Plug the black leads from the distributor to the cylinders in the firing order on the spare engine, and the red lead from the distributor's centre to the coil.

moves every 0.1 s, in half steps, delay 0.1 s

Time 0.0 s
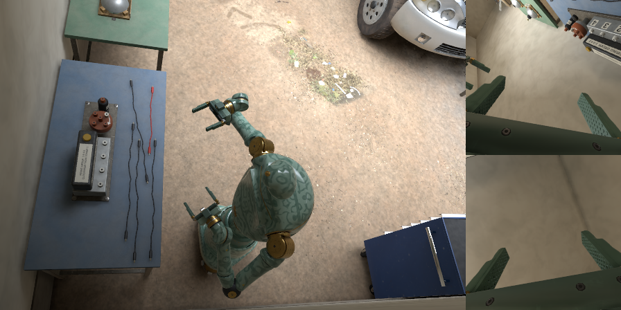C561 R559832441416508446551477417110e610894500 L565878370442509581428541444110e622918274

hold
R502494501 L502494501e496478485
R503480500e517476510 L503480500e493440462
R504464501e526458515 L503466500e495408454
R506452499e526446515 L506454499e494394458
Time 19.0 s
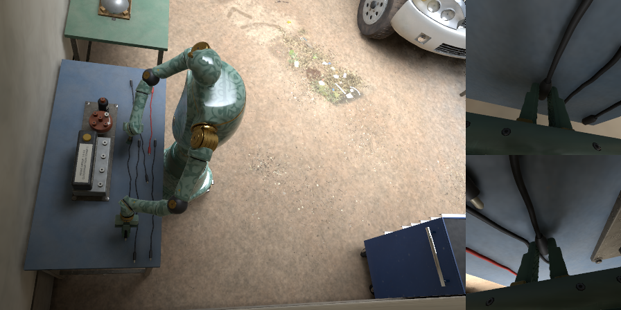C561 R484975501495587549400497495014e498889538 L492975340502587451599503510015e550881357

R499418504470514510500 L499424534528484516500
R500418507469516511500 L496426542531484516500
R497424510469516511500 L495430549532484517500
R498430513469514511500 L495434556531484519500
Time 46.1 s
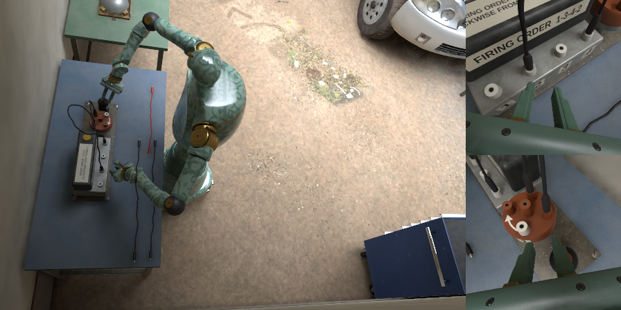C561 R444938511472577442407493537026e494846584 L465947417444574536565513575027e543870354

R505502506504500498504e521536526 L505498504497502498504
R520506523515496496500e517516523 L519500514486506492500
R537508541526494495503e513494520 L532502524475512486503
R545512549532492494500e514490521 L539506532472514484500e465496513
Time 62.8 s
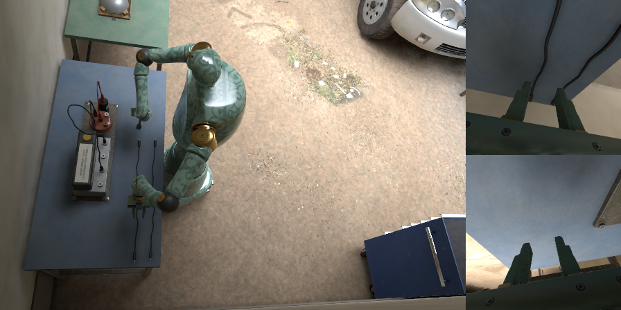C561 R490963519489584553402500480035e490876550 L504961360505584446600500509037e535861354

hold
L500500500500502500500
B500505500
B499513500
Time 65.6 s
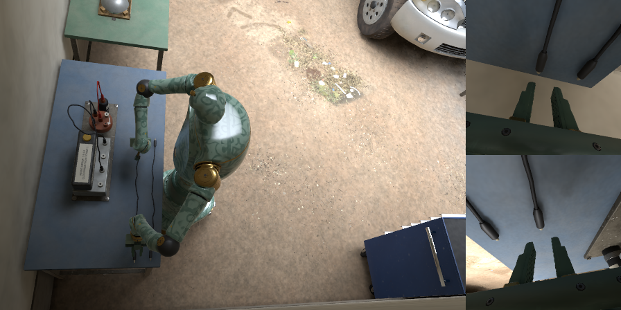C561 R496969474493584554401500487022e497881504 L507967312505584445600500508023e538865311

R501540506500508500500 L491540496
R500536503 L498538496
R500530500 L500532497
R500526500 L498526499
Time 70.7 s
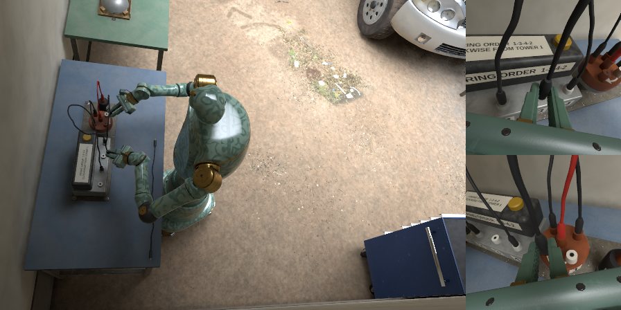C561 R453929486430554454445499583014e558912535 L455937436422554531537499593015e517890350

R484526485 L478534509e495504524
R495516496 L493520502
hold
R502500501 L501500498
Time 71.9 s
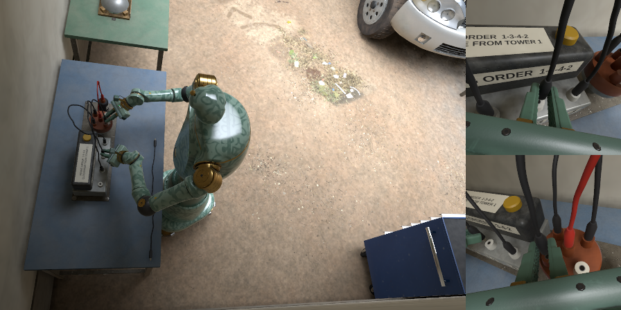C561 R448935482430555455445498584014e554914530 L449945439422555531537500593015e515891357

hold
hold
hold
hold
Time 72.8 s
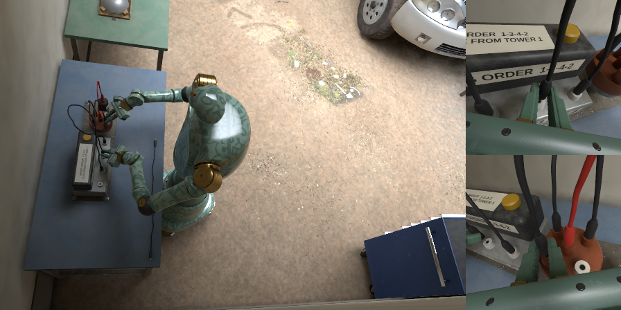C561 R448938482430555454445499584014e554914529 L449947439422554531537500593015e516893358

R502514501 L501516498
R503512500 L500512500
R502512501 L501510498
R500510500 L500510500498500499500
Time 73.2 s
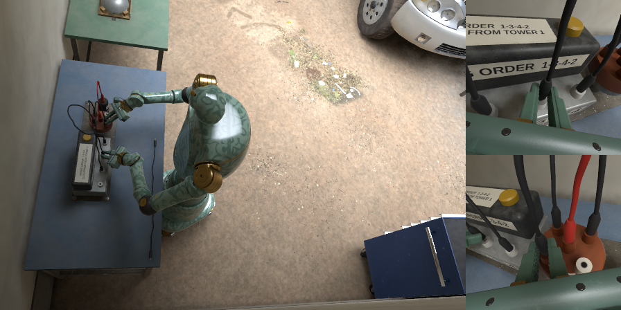C561 R448940482429554454445499584014e555915528 L449949439421553531537500593015e517894358

L500510500
hold
hold
R502512501 L500512500
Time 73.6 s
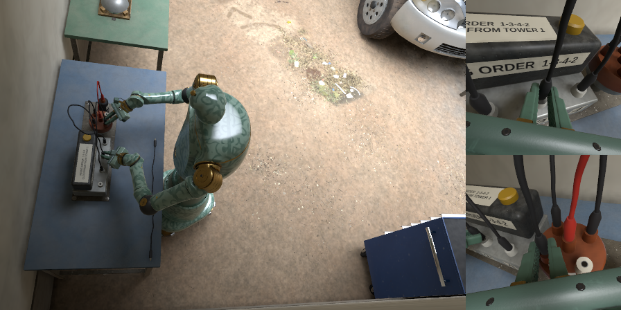C561 R448941482429554454445499584014e555915528 L449950439421553531537501593015e517894359

R502518501 L500518500
R500522500 L500522500
R500528500 L500528500
R500532500 L500532500
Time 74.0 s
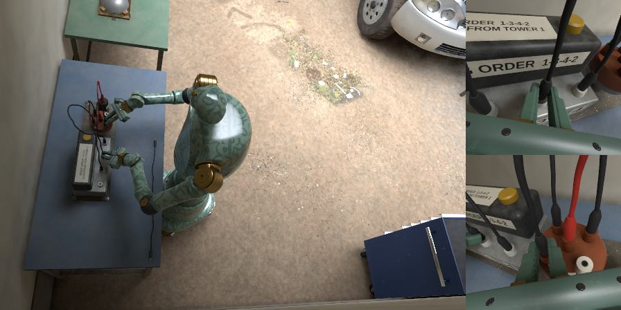C561 R448941482428552454445498584014e555915527 L449951439420551531537501593015e518896359

R500534500 L500536500
Le494498508
R500528500 L500528500
R500520500503500492500 L500520500
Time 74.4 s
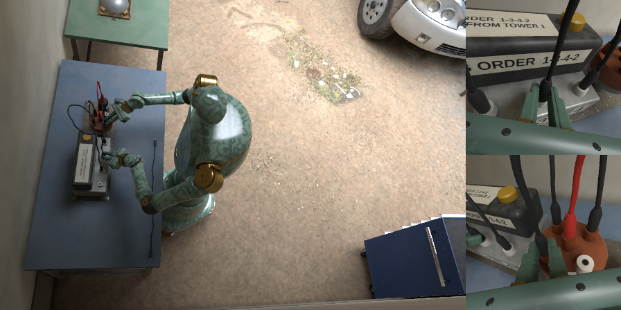C561 R448942482428552454445499584014e556915527 L449952439420551531537501593015e518896360

R500510500 L500510500
R500502500e495496506 L500502500
R500496500e494496508 L500496500
R502494501e496498505 L500494500
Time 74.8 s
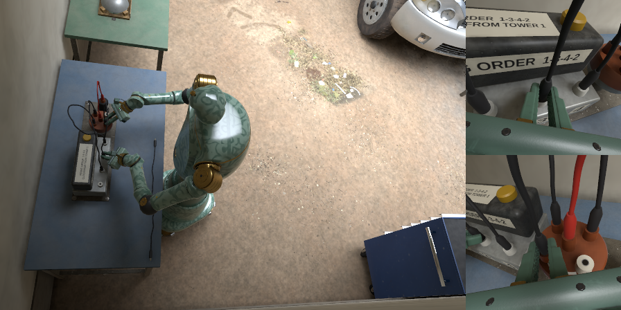C561 R448942482429554454445499584014e555915528 L449952439421553531537501593015e517895359

Re499498502
hold
hold
hold
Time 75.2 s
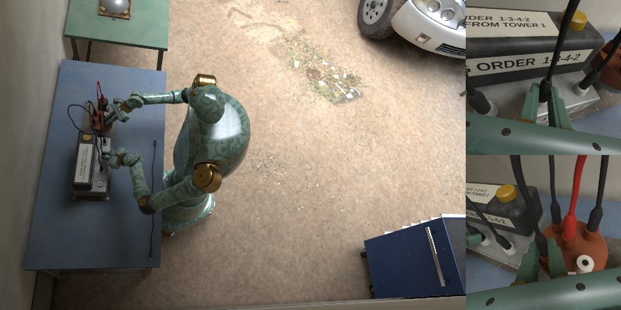C561 R448942482430555454445500584014e555915528 L449952439422554531537501593015e517894359

hold
hold
hold
hold
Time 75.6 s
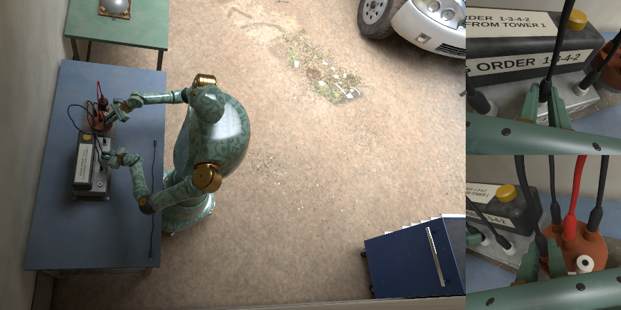C561 R447942482430555454445500584014e555915528 L449952439422554531537501593015e516894359

hold
hold
hold
R502498501 L500498500
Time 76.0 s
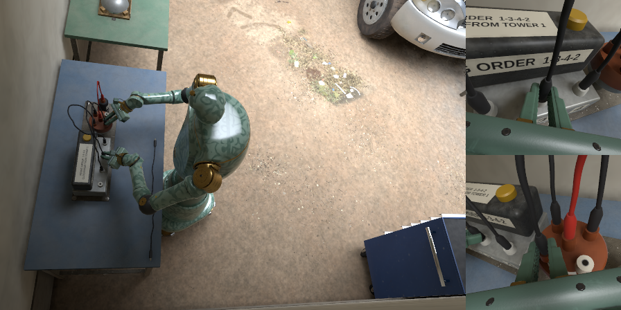C561 R447942482430555454445500584014e555915528 L449952439422554531537501593015e516894359

R502500501499500502510 L500500500500500503510
R502500501499500502509 L500500500500500503509
L503502500500500500500
R503504500
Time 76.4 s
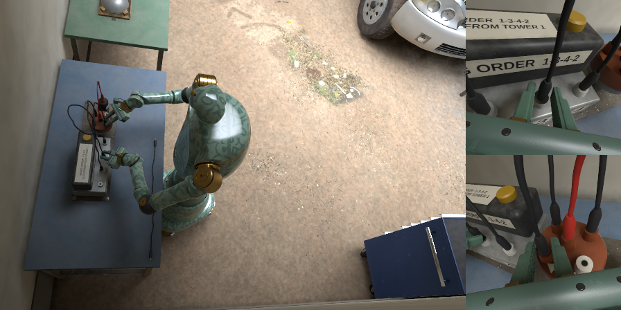C561 R447942482430554454445500584023e555915528 L449952439421553531537501593024e517894359

hold
hold
hold
R511492506 L511494496
R520484513 L523484490
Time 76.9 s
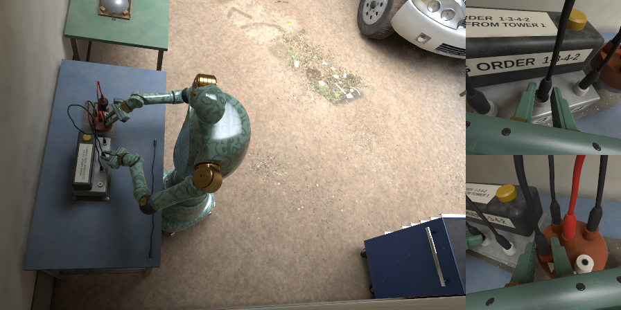C561 R448942482430554454445500584023e555915528 L449952439421554531537501593024e517895359

R536476519504498498500 L540474483497502498500
R545472524511494496500 L550470477490506493500
R541478519519490492500 L545478471483512490500e491468458
R536490509525486487504 L538488466476516485504
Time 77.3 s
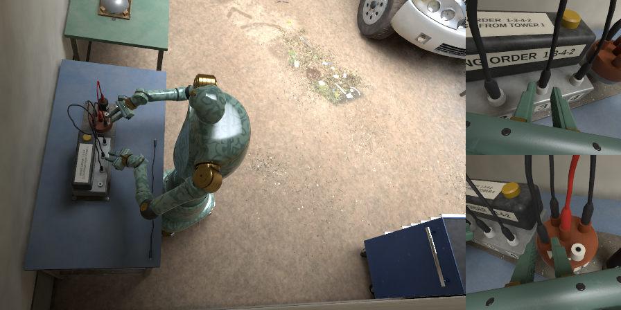C561 R456937486432559456443496582023e560912536 L458946435425558531540504591024e518891350

R534498505529484485500e474468548 L537494458473516479500
R535500504529484485507e471466545 L540494450473516479500
R538500499529484485500e467462543 L543494443473518479503
R541498496528484486500e450440560 L547496435473518479505
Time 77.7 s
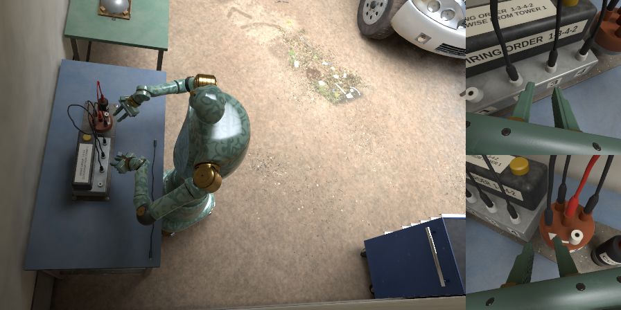C561 R463937487445574462433487573030e554905546 L466945425437573527553515584031e515881341

R542500494528484486500e429412574 L548498426473516479500
R545506497529484485504e419400564 L549498422473516479500
R547508498528484483500e417400543 L550498417473518479500
R551510496528484483500e416408522 L554500413473518479503
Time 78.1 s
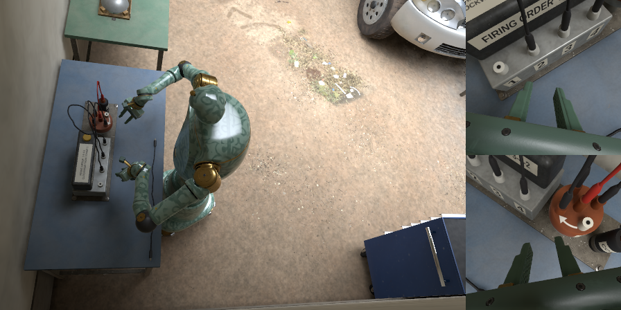C561 R472937486455585473424480562034e542890557 L475944411450584519564521574033e516873333

R552512494528484483500e418422503 L554502408473516479500
R549512495528484483500e424440488 L554504405473516479500
R548512493528484483500e431456475 L555504404474516481500
R548514489528484483500e434468465 L556506402474516481500
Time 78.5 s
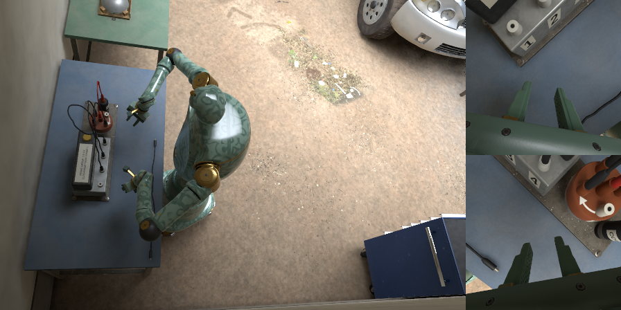C561 R484940485470595489414478546034e522871557 L488945389466594505577524559036e523862320

R550516487526484485500e437478454 L556508402473518479500
R550518487528484486500e439486448 L555510404473518479500
R547520488528484486500e442492441 L552512401473516482500
R547524488528486486500e445500433 L552514401473516482500e550492470
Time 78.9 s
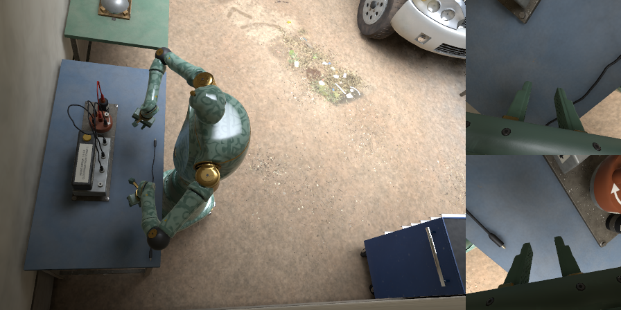C561 R495944483481598507407479531034e509868546 L500947368480597490587523543036e532856312

R550526487528486486500e453508429 L552518401473516479500e552502471
R548528489529484485500e458514426 L552520401473516479500e548504476
R546528489529484485500 L548522406472516481500e544510481
R543532490528484486500 L547526408472516481500
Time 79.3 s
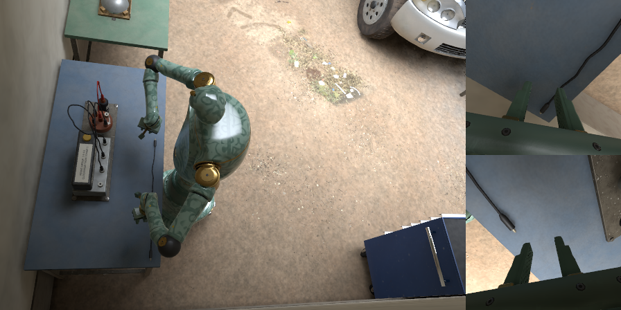C561 R504950481488596524403484517034e501870535 L510950349490596475594517530036e541857307

R540534490528484486500 L545528411473518482500
R539536492528486486500 L544530415473518482500e525514494
R536540492526486485500 L541536423474516481500e516522499
R533542493524488488500 L536538429478514483500e505520504
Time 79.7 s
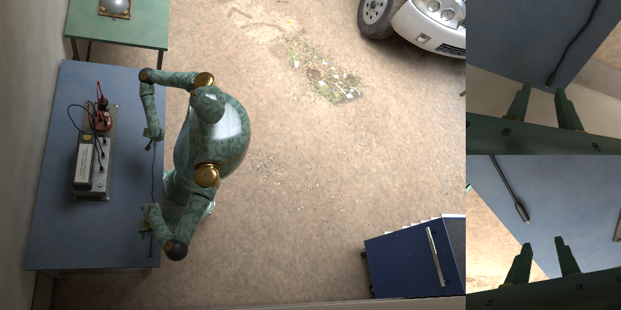C561 R513957479494590543400492503034e497875517 L520956329499590457599508514036e548859305

R525534494516492492500 L524532448484510491500e505518504
R516524495509494494500 L518524466491506496500e509516502
R510514497 L509512484495502496500e507510500
hold
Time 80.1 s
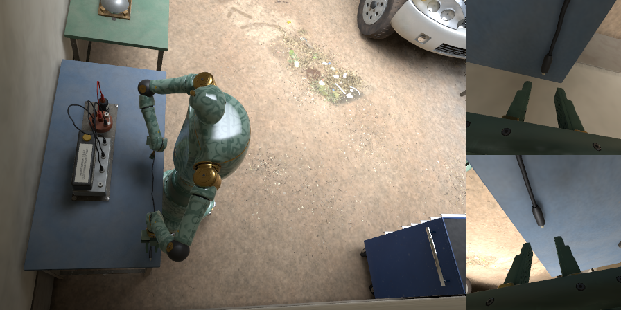C561 R519965477497584555400500494034e498882505 L526964317503584446600500506036e550864306

hold
hold
hold
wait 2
R498498499
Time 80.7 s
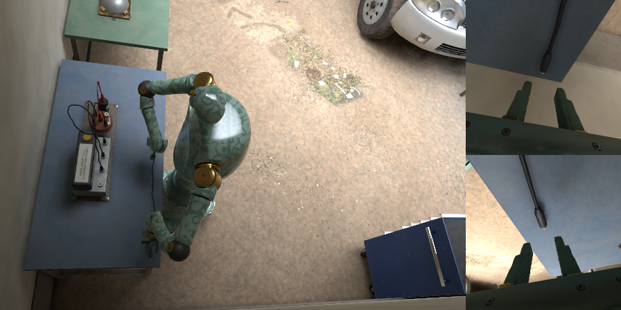C561 R519965477497584555400500494034e498882505 L526964317503584445600500506036e550864306

hold
hold
hold
R500506503 L501506496
R499514504500500500490 L500514493500500500489
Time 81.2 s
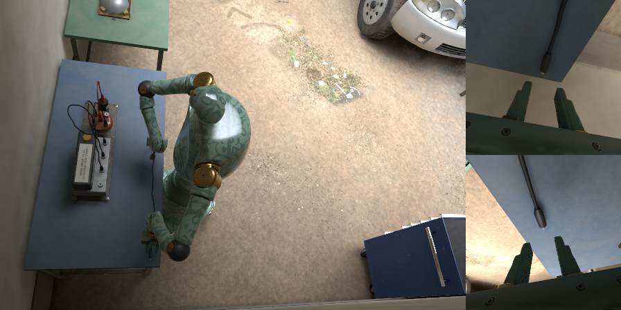C561 R519965477497584555400500494034e498882505 L526964317503584445600500506036e550864306

R498524506500498500500 L499526492
R500534507 L499536492502502501489
R499536504 L500538493
R500532503 L501534496
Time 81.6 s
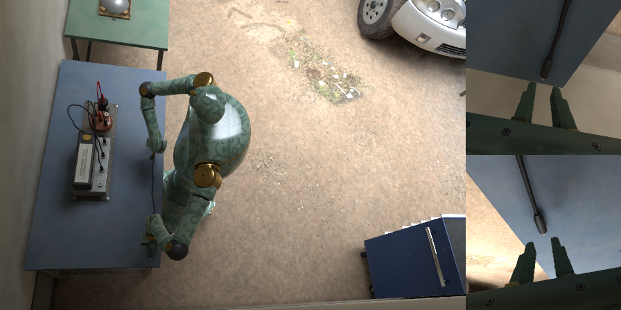C561 R518972478497584555400500494024e500886505 L525971315503584446600500505023e548868307

R499528502 L500530497
R500526503500498500497 L500528500
R500522503500498500497 L500522500
R502516501 L500516500
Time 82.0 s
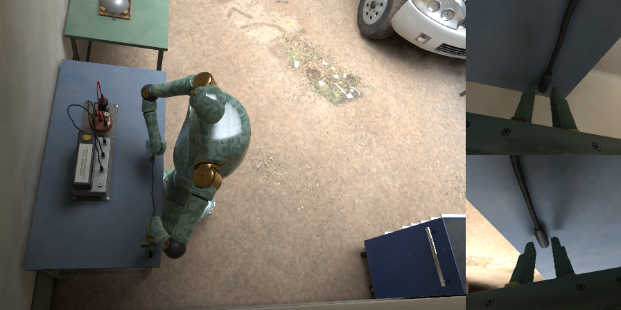C561 R518978479496584555400500493021e503889505 L525978314503584446600500505023e546871310

R500508500 L501508498
hold
R500500500
R500500500500500500479 L500500500500500500477
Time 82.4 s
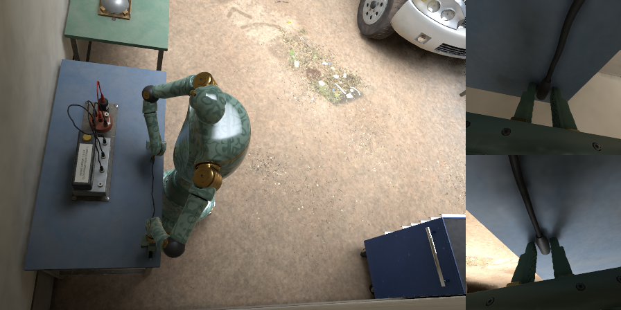C561 R518980479496584555400500493021e503890504 L525979314503584446600500505023e546872310

hold
hold
hold
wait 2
R497486500493502502500 L495486504503498502500
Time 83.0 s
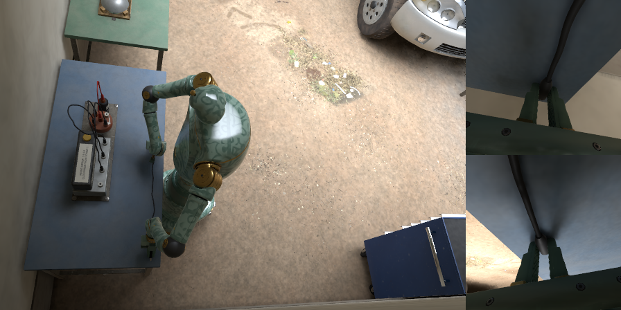C561 R518980479496584555400500493014e503890504 L525979314503584446600500505015e546872310

R491468498488506503500 L490470507510494507500
R478448499482508507500 L479450514517490510500
R466434499477510510500 L464438521523488513500
R453424502472514511500 L448430529526486515500
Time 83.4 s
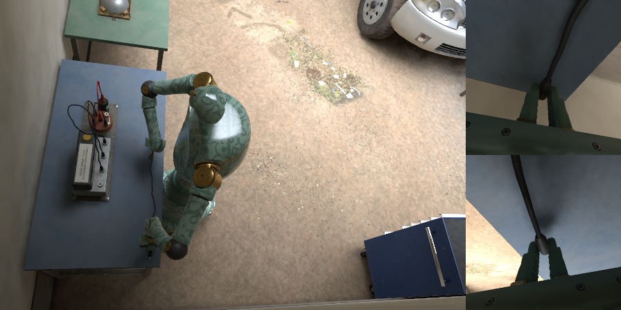C561 R515971478495589546400495498014e500883515 L522971317500589454599505511015e551864305

R442424504469514511500 L439428537528484516500
R436428509470514513500 L435432543527484518500
R433430512470514513500 L431436548528484519500
R435434513469514511500 L433442555530486517500
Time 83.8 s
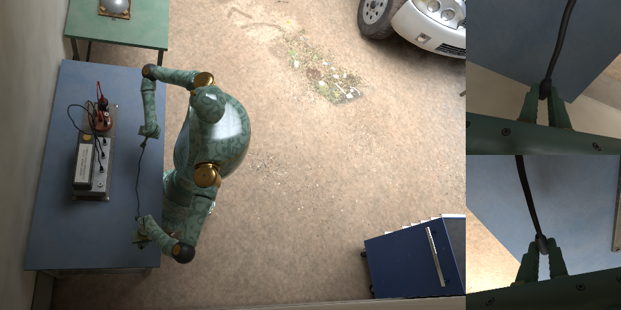C561 R504957479491596528401488509014e500874529 L510958324494595471597513523015e555858303

R441440515469514511500 L438446561530486517500
R446446519470514513500e540466573 L442448569530484517500
R450450520470514513500 L449452574530484517500e486488502
R459454521470514513500 L456458577528486516500
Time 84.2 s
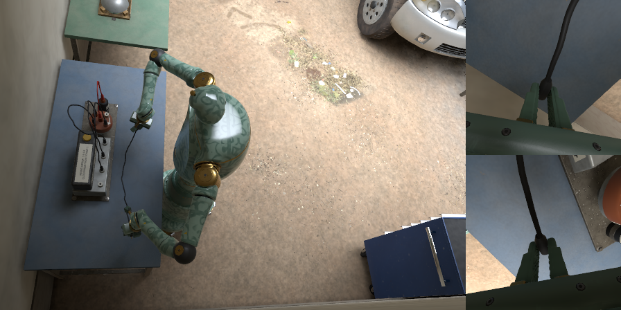C561 R489942483483598504405482525014e511864550 L495944339482598494590519539015e554854302

R466458522470512513500 L464460581528486516500
R472464524469512511500 L472464584530484517500
R479466524468514513500 L476466585530484517500
R486470525468514513500 L483470585530486517500
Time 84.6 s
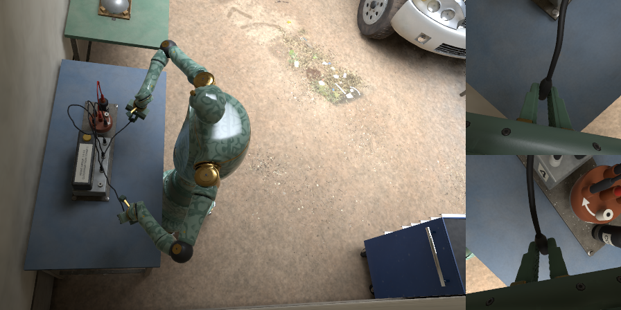C561 R482934487475596486409481537014e521861560 L488937355471595509583520552015e552854303

R492474524469514511500e571494542 L489474584530486517500
R493476525470514513500e578506536 L494476578530486517500
R495480526470512513500e580510530 L496478575527486518500
R499484524474510511500e573510523 L497484563524488515500
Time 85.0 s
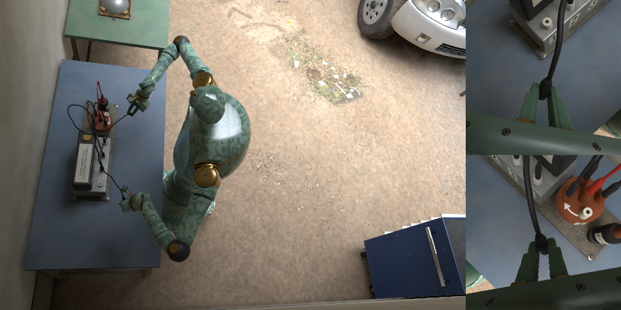C561 R479928493463587468416483551014e537860569 L485931373457587525574517565015e549857304

R499488524477510510500e564508516 L497488553523488513500
R499490522477510510500e556504512 L498490546523488513500
R497490520477510510500e550502510 L497490540522488514500
R496492522477510510500e545502507 L495490536520490513500
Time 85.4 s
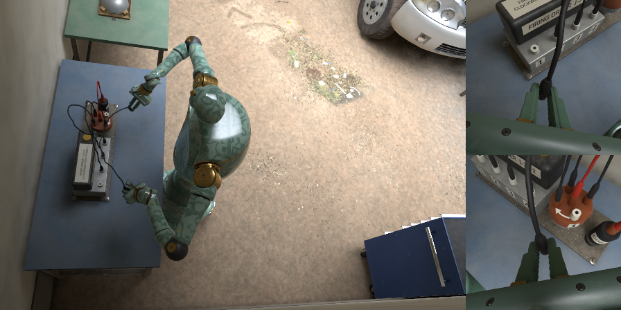C561 R479925498454577456421487560014e551861573 L485928386446576535566512574015e548862306

R489494522476512509500e536502505 L489492534522488514500
R477494523472514511500e526502502 L477494527525486517500
R456498519474512511500e515532494 L454502518525488517500
R426504512478510509500e498578476 L427512507520490513500
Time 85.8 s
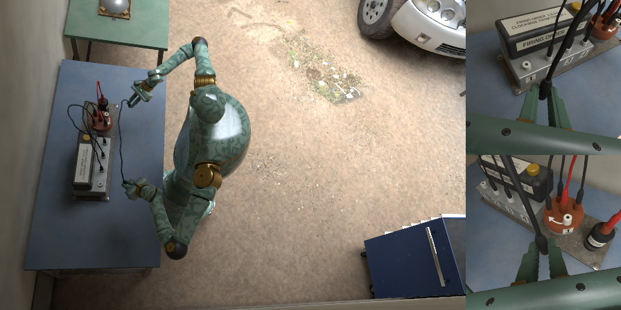C561 R476924503444564447428494569014e559861574 L482927393434563542557505582015e548869308

R407512497485508506500 L408526506514492508500
R408522483 L402540506e447528537
R421530472 L413550512
R436536469 L430556517
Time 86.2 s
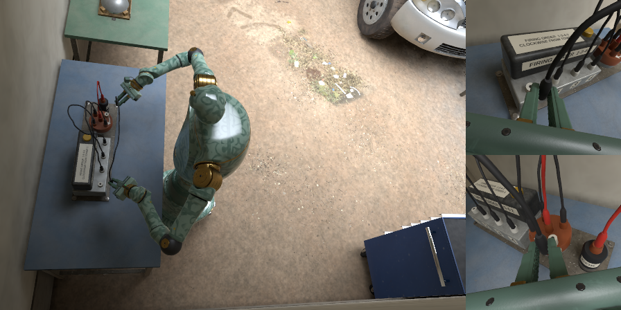C561 R456927502438555443432499573014e551884564 L461934396428554544552499585015e538878317

R456538472 L448554516
R477532480 L470542510
R490522490 L486526505
hold
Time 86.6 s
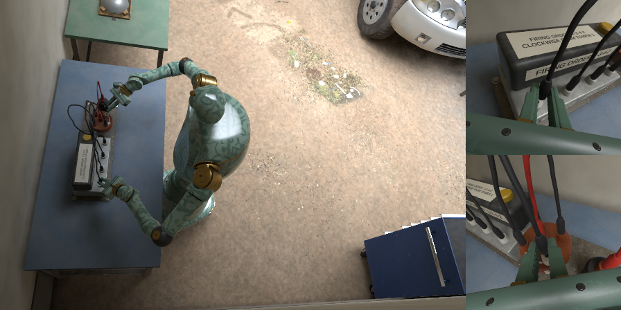C561 R447935497438555444432499573014e545891557 L451944399428554544552499585015e534884324

hold
hold
hold
hold
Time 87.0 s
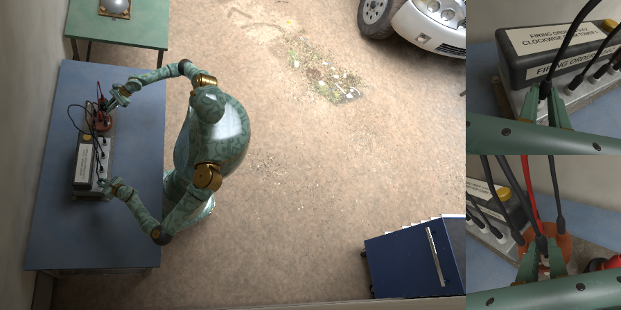C561 R447935497438555444432499573014e545891557 L451945399428554544552500585015e534885324

hold
hold
R501504498 L500504500499500502500
R501508498498498499500 L500510500
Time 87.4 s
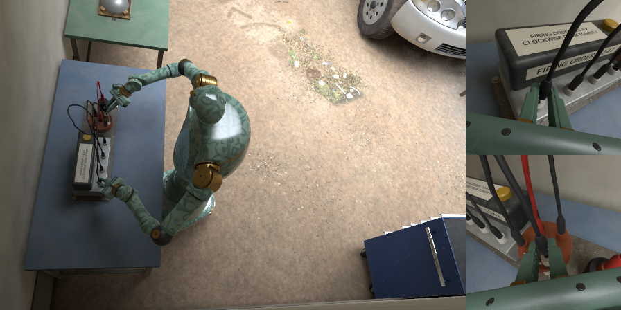C561 R447935497438555444432499573014e545891557 L451945399428554544552500585015e533885324

R502512497 L500514500500502503500
R501514498 L498518499500502503500
R501516498 L500518500
R501516498 L500516500499500502500
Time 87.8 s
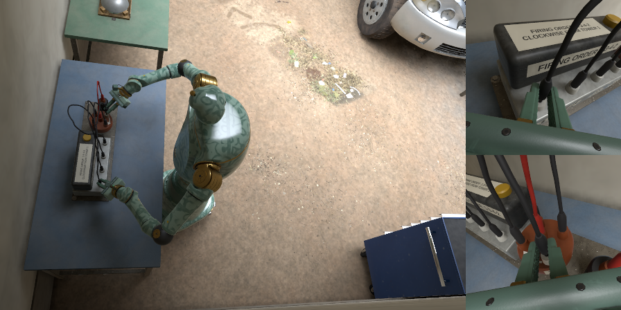C561 R447938496439555443431499573014e545892556 L451948399428553545553501585015e534887325

R500514500 L500512500
R502510501 L501510498
R502510501 L501512498
R502510501500500497500
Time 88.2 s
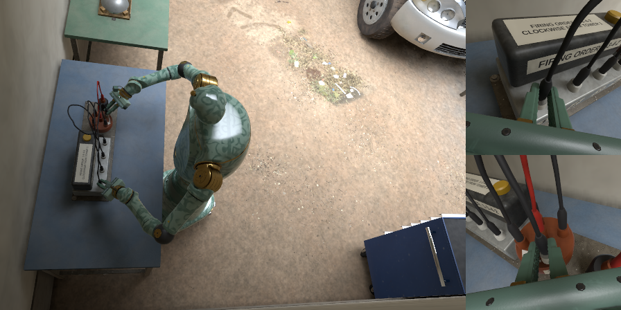C561 R447940496438554443431499573014e545894555 L451950399427552545553502585015e536890326

hold
hold
R503516500 L500510500
R503522500 L500516500
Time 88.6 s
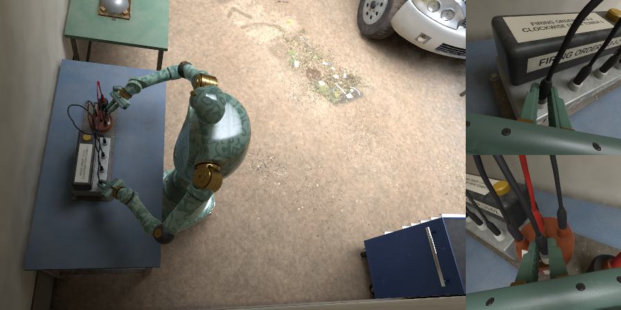C561 R447940496438554442431499573014e545894555 L451951399427552545553502585015e536890327

R503524500 L498522499
R503528500 L498528499
R501534498 L498532499
R501538498 L498536499
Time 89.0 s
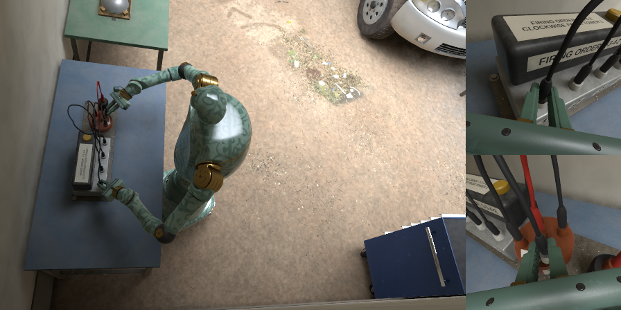C561 R447941496437552442432498573014e546895554 L451951399426550545553502585015e537891327

hold
R503530500
R503520500 L498520499
R501510498 L500510500
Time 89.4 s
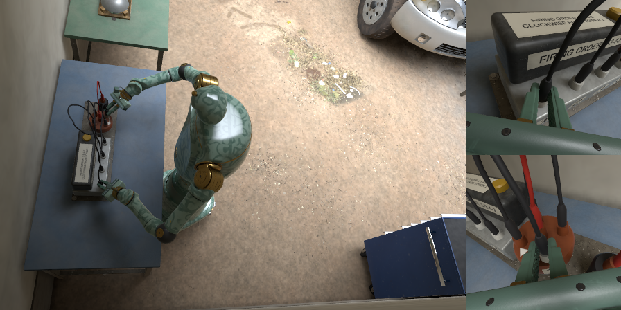C561 R447942496437552442432498573014e546895554 L451952399426550545553502585015e537892328

R501502498 L500502500
R503496500 L500496500
R503494500 L501494498
hold
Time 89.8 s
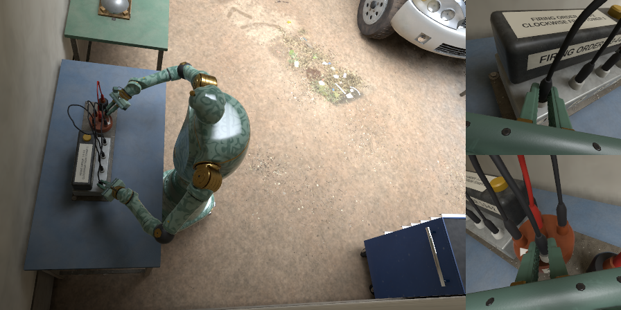C561 R447942496439555443431500573014e545894555 L451952399428553545553501585015e536890327

hold
hold
L501494498
hold
